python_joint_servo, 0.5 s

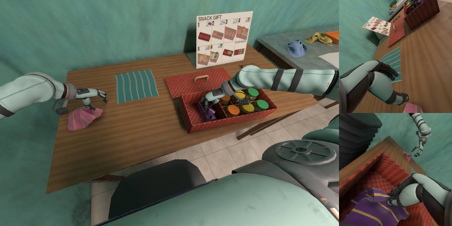R joints 42 97 -57 117 139 -47 -55, 376 -308 83, 0 4 -100, 26 97 4, 0, tips 12 30 106, 20 40 105, 2 43 106. L joints 66 68 -64 104 106 -53 -1, 510 182 103, 0 0 -100, -50 87 0, 46, tips 13 -10 105, 18 -69 106, 3 -69 105. Torso joints 235. Base. Head -17 52. Camera 133 -23 543, 48 -18 -86, -29 -96 4
right.servo_j([0.726, 1.692, -0.998, 2.044, 2.430, -0.813, -0.961])
right.gripper.move(0.000)
right.move_thumb(0.012, 0.030, 0.106)
right.move_index(0.020, 0.040, 0.105)
right.move_middle(0.002, 0.043, 0.106)
left.servo_j([1.154, 1.195, -1.124, 1.809, 1.846, -0.924, -0.019])
left.gripper.move(0.046)
left.move_thumb(0.013, -0.010, 0.105)
left.move_index(0.018, -0.069, 0.106)
left.move_middle(0.003, -0.069, 0.105)
torso.move(0.235)
base.move(0.000, 0.000, 0.000)
head.move(-0.300, 0.902)

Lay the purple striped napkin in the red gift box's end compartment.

right.servo_j([0.713, 1.610, -1.015, 2.043, 2.346, -0.757, -0.952])
right.move_thumb(0.014, 0.051, 0.099)
right.move_index(0.017, 0.030, 0.101)
right.move_middle(0.004, 0.036, 0.103)
